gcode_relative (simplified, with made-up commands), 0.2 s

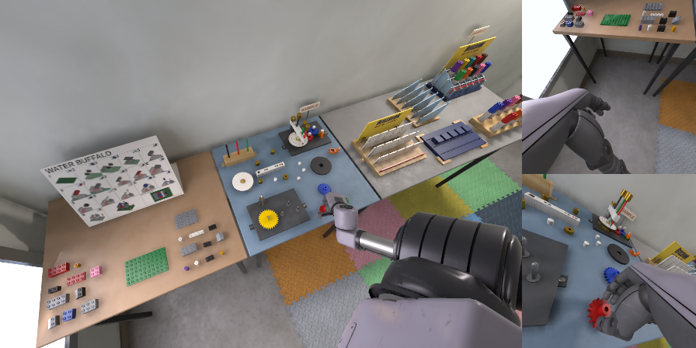R 178 -505 32, 0 0 -100, 50 -87 0, 29, tips 15 25 124, 22 69 125, 5 68 125, -11 40 66, -27 37 59. L 77 288 132, -41 -34 -84, -86 -17 49, 96, tips 15 12 123, 26 -105 124, 5 -106 125, -16 -106 122, -40 -102 103. Base. Head -53 60. Camera 200 -53 936, 30 -40 -87, -80 -60 0

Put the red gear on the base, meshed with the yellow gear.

T1 G91 G1 X-0.3 Y0.3 Z-5.0 A0.0 B0.0 C0.0 S28.7
